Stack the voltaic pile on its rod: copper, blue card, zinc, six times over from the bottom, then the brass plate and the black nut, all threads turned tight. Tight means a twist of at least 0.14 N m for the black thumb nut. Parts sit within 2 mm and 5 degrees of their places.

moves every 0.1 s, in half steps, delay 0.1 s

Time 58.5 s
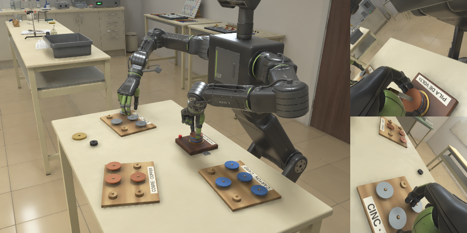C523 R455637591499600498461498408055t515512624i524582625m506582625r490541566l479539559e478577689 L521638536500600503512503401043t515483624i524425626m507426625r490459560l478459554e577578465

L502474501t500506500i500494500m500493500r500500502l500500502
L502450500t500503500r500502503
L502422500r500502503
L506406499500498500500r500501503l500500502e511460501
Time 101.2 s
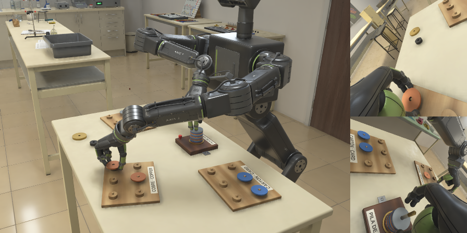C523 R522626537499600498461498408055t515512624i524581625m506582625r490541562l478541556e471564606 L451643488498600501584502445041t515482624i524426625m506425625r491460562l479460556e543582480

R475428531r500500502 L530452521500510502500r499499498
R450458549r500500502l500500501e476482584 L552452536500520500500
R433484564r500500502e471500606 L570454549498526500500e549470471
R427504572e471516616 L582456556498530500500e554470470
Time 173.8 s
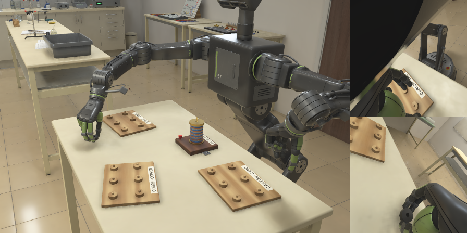C523 R427641537500600500463500407022t515528624i524565625m506566625r490540559l479540554e462583630 L575618451500600500512500401055t515488624i524419625m507418626r491460566l479461559e628580473

R587460501500474500500
R595464501500470498500t500509498i499496499m500495498r499501499l500501499e499478521
R599466500500468498500t500510497i499495499m500494498r499501499l500501499e499478515
R601466500500466498500t500512497i499494499m500493498l500501499e500484508
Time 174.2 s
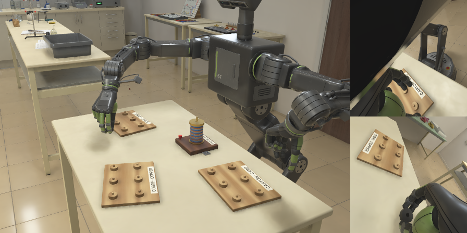C523 R444632537500600500481500402022t515528624i524565625m506566625r490541557l479541552e462578635 L575618451500600500512501401055t515488624i524419625m507418626r491460566l479461559e628580473

R603468501500466500500r500501499e500486502
R599466502500468500500t500512497
R601466502500468498500r500501499
R599464500500468498500
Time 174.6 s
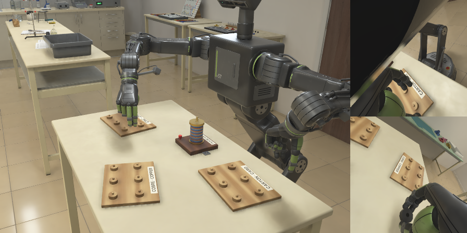C523 R466625537499600500506500400022t515529624i523565625m506566625r490542556l478542551e462574637 L575618451500600500512501401055t515488624i524419625m507418626r491460566l479461559e628580473

R599466502500468498500t500511497
R601466502500466500500t500510498i500496499m500494498e504478474
R601468500502466500500t500508498i500497499m500495498
R603470499500468498500
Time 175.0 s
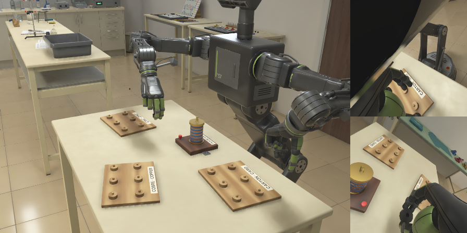C523 R488618537499600500531500405022t515528624i524565625m506566625r490543556l478542551e462571634 L575618451500600500512500401055t515488624i524419625m507418626r491460566l479461559e628580473

R603474501500468498500
R602476504500468500500
R593480502500472500500e511486454
R573486503500478498500e511490460
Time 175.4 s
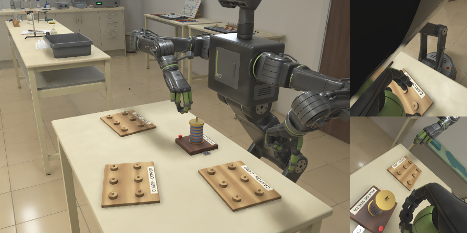C523 R510613537499600500553500415022t515528624i524565625m506566625r490543556l478542551e464569625 L575618451500600500512500401055t515488624i524419625m507418626r491460566l479461559e628580473

R548492503500484498500e508492473
R521496503e504498484
hold
hold
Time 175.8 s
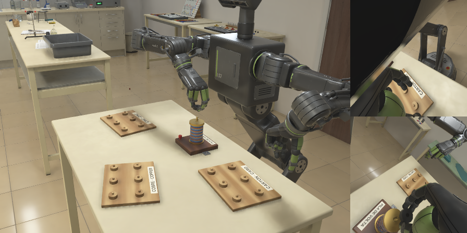C523 R521611537500600500563500423022t515528624i524565625m506566625r490543556l478542551e465567620 L575618451500600500512500401055t515488624i524419625m507418626r491460566l479461559e628579473

hold
R503514503504500507500
R505528503509500512500
R507532502507500511500
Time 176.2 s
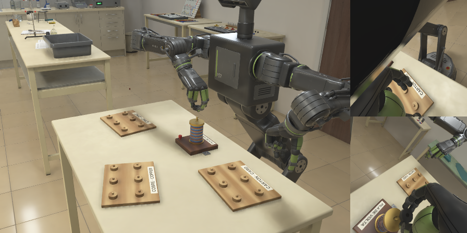C523 R521612537498600501563502422022t515528624i524565625m506566625r490543556l478542551e466567619 L575618451500600500512500401055t515488624i524419625m507418626r491460566l479461559e628579473

R502526501
R502518501
R500510502
R499502502
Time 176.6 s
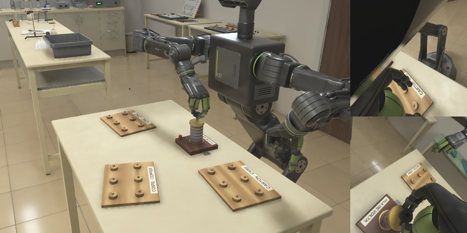C523 R522618537493600504563508423022t515528624i524565625m506566625r490543556l478542551e466567616 L575618451500600500512501401055t515488624i524419625m507418626r491460566l479461559e628579473

R498500500
R499502502
R501506506
hold
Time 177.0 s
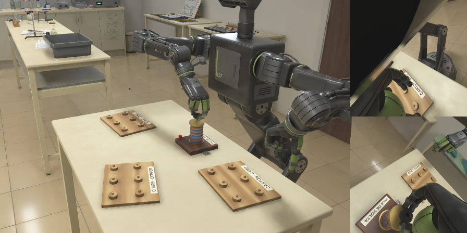C523 R521619537494600504563507423022t515528624i524565625m506566625r490543556l478542551e466568616 L575618451500600500512500401055t515488624i524419625m507418626r491460566l479461559e628579473

Rt501508498
hold
hold
R499502504497500497500
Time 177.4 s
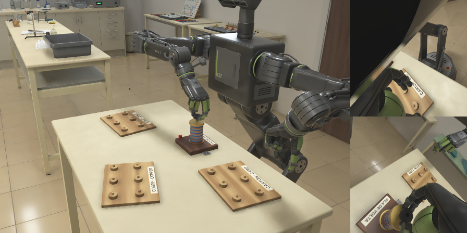C523 R522620537494600504563507423022t516528624i524565625m506566625r490543556l478542551e466568616 L575618451500600500512500401055t515488624i524419625m507418626r491460566l479461559e628579473

R499504502496500493500
R499504504494500491500
R499504504494506493500
R500502502497532497500
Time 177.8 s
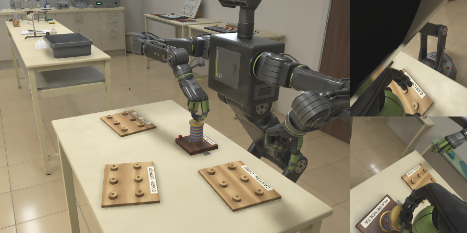C523 R522621537498600501563502422022t516528624i524565625m506566625r490543556l478542551e465571618 L575618451500600500512500401055t515488624i524419625m507418626r491460566l479461559e628579473

R501500504500560498500t500510498i499496499m499494498
R501500504500574498500t501511497i499495499m499493498e507470494
R500500502500578500500t501512497m500492497
R500498502500582500500i499494499
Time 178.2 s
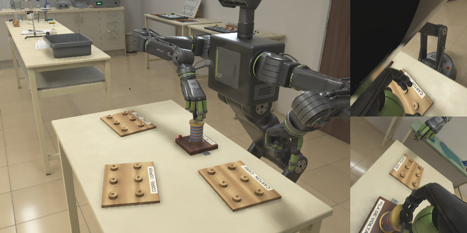C523 R522621537500600500530500405022t516529624i524565625m506566625r490543556l478542551e465567620 L575618451500600500512500401055t515488624i524419625m507418626r491460566l479461559e628579473

R503498503500588500500
R503500503500598500500
R503500503500608500500t500511497i499495498m499493497
R505500503500612500500t500512496e563482398
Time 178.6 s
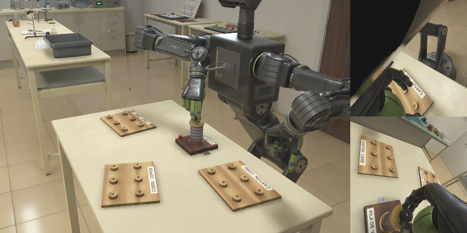C523 R522621537500600501464501407022t516529624i524565625m507566625r490543556l478542551e470562609 L575618451500600500512500401055t515488624i524419625m507418626r491460566l479461559e628579473

R505498503500590500500t500512497
R503498503500546500500t501512497i499495499
R501498506500514500500m500492497
R501498506t502509498i499496499m500493498
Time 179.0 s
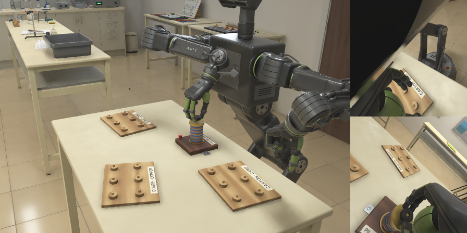C523 R522621537500600500417500445022t514529624i524565625m506566625r490543556l478542551e479560594 L575618451500600501512501401055t515488624i524419625m507418626r491460566l479461559e628579473

Rt501507498m500494498
Rt500504499i500498499m500497499
R499498502500496500500t500501500i500499500m500499500
R499498502500476500500t500498500i500502500m500502500
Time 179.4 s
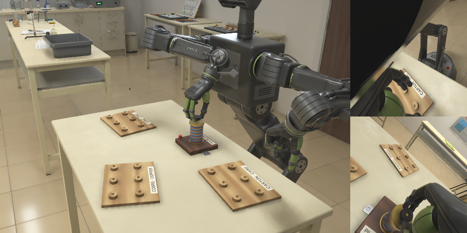C523 R522621537500600500416500446022t515529624i524566625m506567625r490543556l478542551e480560594 L575618451500600500512500401055t515488624i524419625m507418626r491460566l479461559e628579473

R499500502500436500500t500497500i500504500m500504500
R499500502502406500500t499496500i500505500m500505500e449512577
R497498503500392500500m500503500
R499498502498394500500t499497500r500500501l500500501e461514582
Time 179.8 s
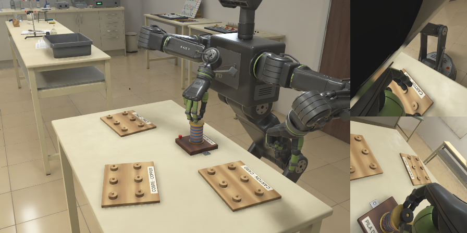C523 R522622537500600501446501416030t516525624i524569625m506570625r490543556l478542551e473561604 L575618451500600500512501401055t515488624i524419625m507418626r491460566l479461559e628579473

R500498502498402500500i500501500r500500503l501498503e473504566
R502496501500410500500t500498500i500501500m500501500r500499504l501497504
R500496502500418498500r500498506l500499504
R500496502498424499500r500499504l500499503
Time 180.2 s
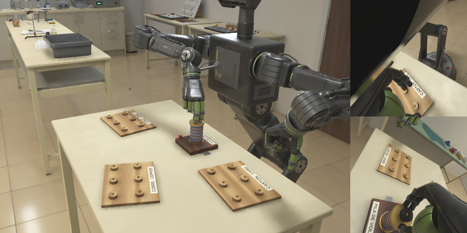C523 R522622537499600501517501402034t515522624i524572625m506572625r490542559l479540554e466564618 L575618451500600500511500401055t515488624i524419625m507418626r491460566l479461559e628579473

R500498502498426499500t500503500i500497500m500497500r500499506l500500505e493550498
R499500502500420500500t500504500i500496500m500495500e497588480
R499500504500412500500t500504500i500496500e510604456
R501500506500404500500t500504500i500496500m500495500
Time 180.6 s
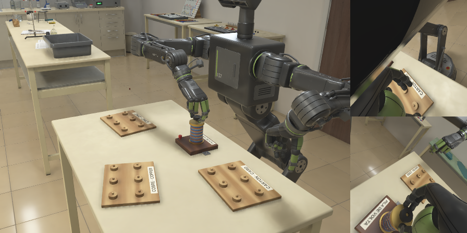C523 R521621537500600500568500427031t515524624i524570625m506570625r490540566l478539559e465575618 L575618451500600500512500401055t515488624i524419625m507418626r491460566l479461559e628580473

R503498503500398500500t500503500i500496500m500496500
R503498505500410500500t500503500i499500500m501500500
R503500505498452500500i499499499m500499499r500500499l501500499
R501500506499508502500t501509498i499497499m500497499r500500497l501500498
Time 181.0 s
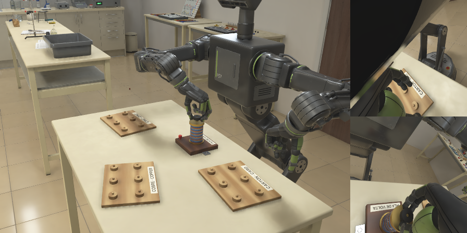C523 R522621537501600501599499489025t515527624i524566625m506566625r490540566l478539560e470586605 L575618451500600501512501401055t515488624i524419625m507418626r491460566l479461559e628580473

R499498504500564502500t501512497i500495499m500494498l501500497
R499498502500596500500t501510497m500495498r500500497e471476565
R499498502498600500500t502510497i500495499m500494498r500500497l500500497
R500498502498594500500t502511497m500493498r500500497
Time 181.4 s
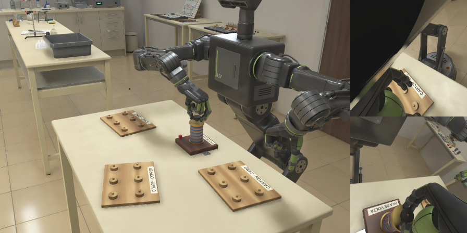C523 R522622537500600501590500456023t514528624i524566625m506567625r490540563l479539557e467584613 L575618451500600500512500401055t515488624i524419625m507418626r491460566l479461559e628580473

R500496500498588500500i499494498m500492497r500500497l500500498
R500496500498586499500r500500497l501501498e497476511
R500496502498586499500t502507498i499496499m499495498l501501498
R499496502500586500500t502508498r500501497l500501498
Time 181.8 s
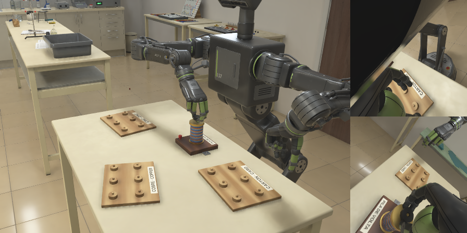C523 R522622537500600500542500409022t515529624i524565625m507566625r490540560l479540554e464577620 L575618451500600500512501401055t515488624i524419625m507418626r491460566l479461559e628579473

R500496502500588500500t502510498i499495499m500494498l500500498
R500496500500596500500t501511497i498493498m500494498l500501498
R500496500500606500500t500507498i499495499m500496499r500501499
R500496502500610500500t500503499i500498499m500499499l500501500e553466405
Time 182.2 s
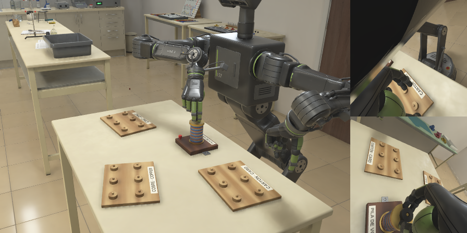C523 R522622537500600501475501403022t516528624i524566625m506565625r490541557l479541552e468573611 L575618451500600500512500401055t515488624i524419625m507418626r491460566l479461559e628579473

R500496502498608500500t501500500i500501500m500501500r500500501l500499501e558462409
R501496504498536500500t501498500i500504500m500503500r500499501l500499501
R501496504500448500500t501497500i500506501m500505501
R497498505502402500500i500504500m500504500
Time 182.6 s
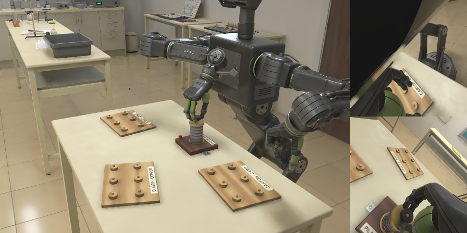C523 R522622537500600500425500434026t516526624i524567625m506567625r491541557l478541552e476568597 L575618451500600501512501401055t515488624i524419625m507418626r491460566l479461559e628579473

R497500505500390500500t500498500i500502500r500500501l500500501
R501500504500394500500t500498500i500501500m500502500r500500504l500500503
R502498501500404500500t499498500r500499504l500499503e479512557
R502498501500410498500r499500506
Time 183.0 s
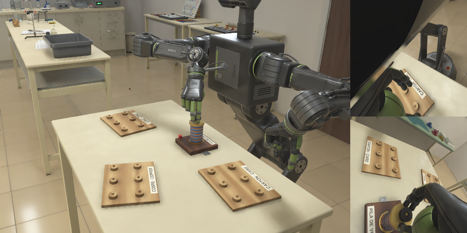C523 R521622537500600501490501400033t516523624i524571625m506571625r491540559l478541553e466572614 L575618451500600500512500401055t515488624i524419625m507418626r491460566l479461559e628579473

R500498502498414499500l500500502
R501498504498418499500t500501500i500499500m500499500r500500504l501499504
R499498504500416500500t500504500i500495500m500495500r500500502e502546483
R501498504500412500500
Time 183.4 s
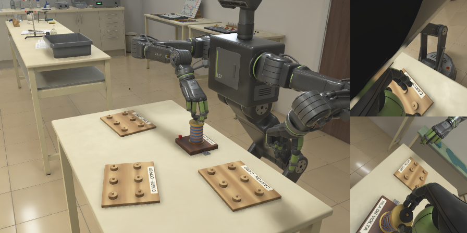C523 R522622537500600500553500415034t515522624i524571625m506572625r490540565l478540557e464576620 L575618451500600500512500401055t515488624i524419625m507418626r491460566l479461559e628580473

R503500503500408500500t500504500i500495500m500495500l500500501
R501500504500400500500t500503500i500501500m500501500
R501500504500404500500t500503500
R503498503498440499500t499500500i499499500m500499500
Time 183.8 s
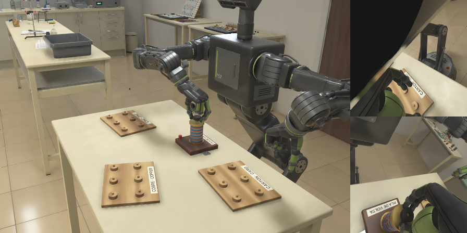C523 R521622537500600501595500469025t516527624i524567625m506568625r490540566l479539559e468585610 L575618451500600500512500401055t515488624i524419625m507418626r491460566l479461559e628580473

R503498503498490500500t500505499i499495499m500495499r500500499l500500499
R501498504500548502500t500511497i499492498m500493498r500500497l501500497
R499498502500590502500t500514496i499493498m500493497
R499498502498598500500m500494498r500500497l501501497
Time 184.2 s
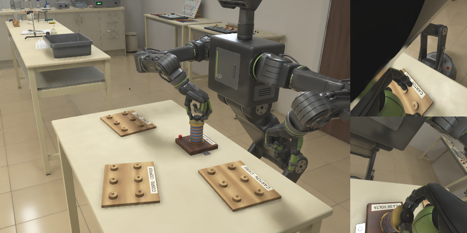C523 R522622537500600501598500478024t515527624i523565625m506566625r490540565l479539558e469586608 L575618451500600500512501401055t515488624i524419625m507418626r491460566l479461559e628580473

R500496500498594500500t502513497i499494499m500493498r500500497l501501497
R500496500498590500500t503512497
R498496500498588500500t503511498r500500497l500500498e494474516
R498496500500586500500t502508498i499495499m499495498l500500498
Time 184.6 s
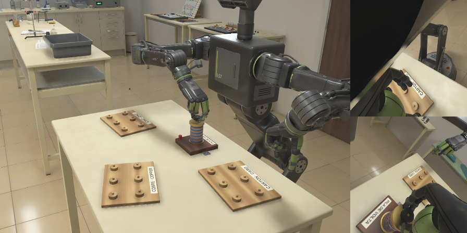C523 R522622537500600501559501419023t515528624i524565625m507566625r490540561l479540555e465580619 L575618451500600500512500401055t515488624i524419625m507418626r491460566l479461559e628580473

R498496500500588498500t501510498m499494498r500501497l500500498
R499496502498590500500t500509498l500501498
R500496502500596500500t500510497i499494498r500501498
R500498500500604500500t500508498m500496499
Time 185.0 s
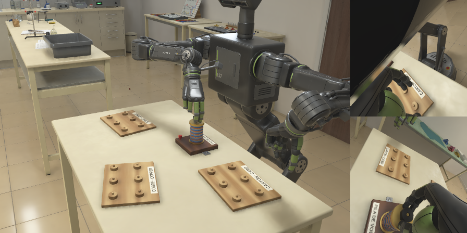C523 R522622537500600500498500400023t517528624i524566626m506566625r490541558l479540552e466576615 L575618451500600500512500401055t515488624i524419625m507418626r491460566l479461559e628579473

R499498502500610500500t500504499i500497499m500498499
R499496502500610500500t501500500i500501500m500501500r500500501l500499501e563440406
R499496502500554500500t500498500i500503500m500503500e537426458
R501496504499464502500t501497500i500505500m500505500
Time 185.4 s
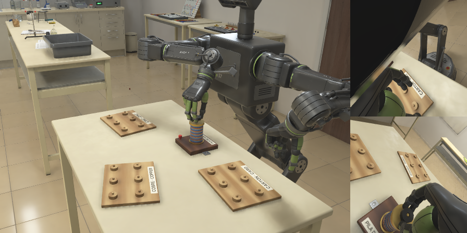C523 R521622537501600500427501432024t516526624i524565625m506566625r490541557l479541552e475569597 L575618451500600500512500401055t515488624i524419625m507418626r491460566l479461559e628579473

R500498506500408500500t500496500i500507500m500505500r500500502l500500502e451520576
R498498507500390500500t499496500m500504500r500500504l501499503
R499498502500394500500t499498500l501499503
R500498500498404500500t499499500l501498503
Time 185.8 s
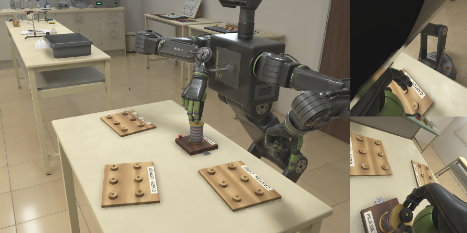C523 R521622537500600501468501405034t516522624i524572625m506571625r490541560l478540554e469568609 L575618451500600500512500401055t515488624i524419625m507418626r491460566l479461559e628579473

R502498501498412499500r500500502l500500502
R502498501500416498500l500500502
R500498502500418498500r500500502
R499498504498416499500t500505500i500492500m500496500r500500503l500500502
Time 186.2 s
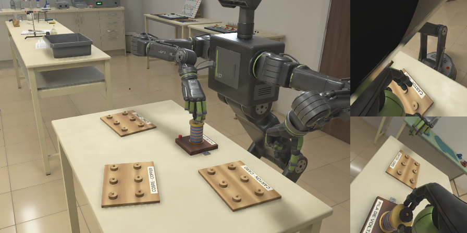C523 R522622537500600501535501406036t515521624i524573625m506572625r490541563l479539557e465573619 L575618451500600500512501401055t515488624i524419625m507418626r491460566l479461559e628579473

R499500504498412500500i500491500e507554471
R501500504500408500500t500505500i500496500m500496500
R503500503500400500500t499504500i500501500m500496500
R503498505500400500500t499504500m500496500
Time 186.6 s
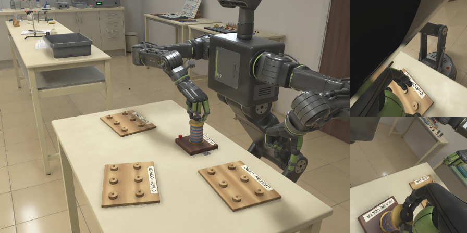C523 R521622537500600501585500448027t516526624i524567626m506568625r491541566l479539559e466583614 L575618451500600500512500401055t515488624i524419625m507418626r491460566l479461559e628580473

R503498505500432500500t500502499i500497499m500499499
R501498504498478500500t500508498i499494499m500498499r500500498l500501498
R501498504499538502500t500513496i499492498m500497498r500500497l501500497
R500498502500586502500t499508498i499497500m500497499l501501497
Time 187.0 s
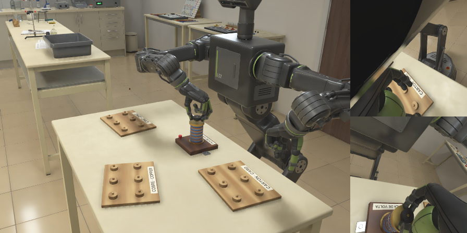C523 R521622537500600500600500494023t516527624i524565625m506566625r491541566l479539559e471586604 L575618451500600500512500401055t515488624i524419625m507418626r491460566l479461559e628580473

R500496502498598500500t501509498i500497500m500496499r499500497l501501497
R500496500498594500500t501508498r499500497
R500496498498590499500i499495499m500494499l500500498
R498496500500586498500t501509498m500494498r500500497l500500498e495464520
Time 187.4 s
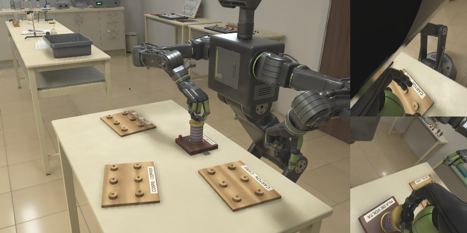C523 R522622538499600500574501433022t516529624i524565625m506567625r490541562l479540555e465582617 L575618451500600500512500401055t515488624i524419625m507418626r491460566l479461559e628580473

R498496500500584500500t501511497i499495498l500500498e499478502
R498496500500586500500t501512496i499494498m500494497r500501497l500501498
R498496500500588500500t501512497
R498496500500592500500r500501498l500501499
